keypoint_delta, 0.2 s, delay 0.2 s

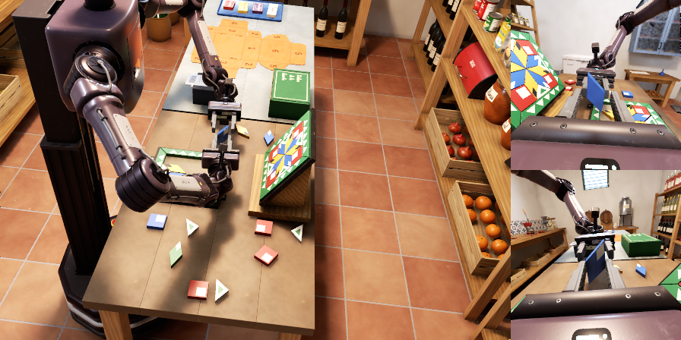R -34 941 1169, 1 -1 100, 100 0 -1, 33. L -34 933 1213, 0 0 -100, -100 0 0, 50. Base. Camera 1073, 5 67 74, 100 -7 0

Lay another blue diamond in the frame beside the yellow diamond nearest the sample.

R500500497505500499493500499 L500462540501569510501569510 B500500500
